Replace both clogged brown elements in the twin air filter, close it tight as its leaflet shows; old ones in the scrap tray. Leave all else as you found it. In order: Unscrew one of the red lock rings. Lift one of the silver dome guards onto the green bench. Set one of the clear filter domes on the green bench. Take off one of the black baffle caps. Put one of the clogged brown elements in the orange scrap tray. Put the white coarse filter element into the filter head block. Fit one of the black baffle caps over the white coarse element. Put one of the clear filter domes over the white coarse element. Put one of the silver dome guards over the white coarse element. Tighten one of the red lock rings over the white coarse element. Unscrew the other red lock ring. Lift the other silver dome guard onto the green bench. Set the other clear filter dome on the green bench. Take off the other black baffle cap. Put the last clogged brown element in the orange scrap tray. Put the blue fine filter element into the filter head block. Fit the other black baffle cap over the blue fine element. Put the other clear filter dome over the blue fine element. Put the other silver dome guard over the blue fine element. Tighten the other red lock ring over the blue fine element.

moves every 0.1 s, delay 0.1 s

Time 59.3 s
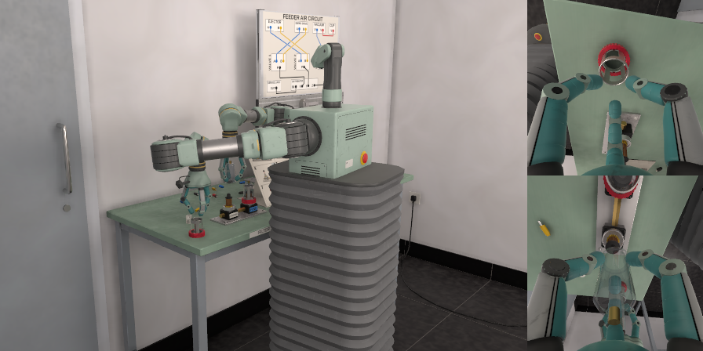C514 R469615725500600501540501408032t500476646i520512646m479512646e517563776 L440636685500600500401500511028t500520647i520489646m481489647e428572616

R564496533 L532478551t500495500i494503500m505503500
R566500533e553509541 L534477554t500497500i496502500m504502500
R566501533 L534476554t500497499i497501499m503502499
R566503532 L534476554t500493497i492505496m509505496
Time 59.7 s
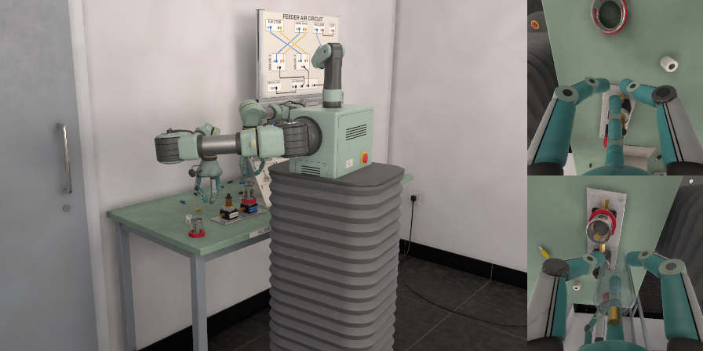C514 R489614736499600500540501408032t500476646i520512646m479512646e533564789 L450629701500600500401500511013t500514647i513492646m487493647e428570635

R565506531 L534477553t500498499i498501499m503502499
R559518528 L533482550t500502501i501500501m499499501
R550533523i487490493 L529490545
R534549516 L521501532t500502501
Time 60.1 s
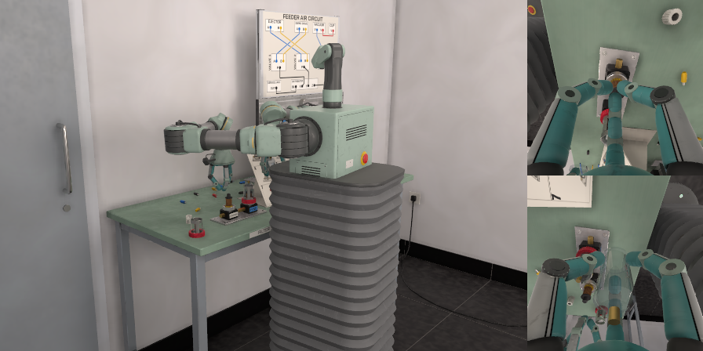C514 R508619745499600500540501408032t500476646i520512646m479512646e552568799 L461624718500600500401500511010t500513646i511493646m489494646e432567654

R519560508 L512510518
R508565502500500499500 L505511506
R502565499
R501558498 L500502498
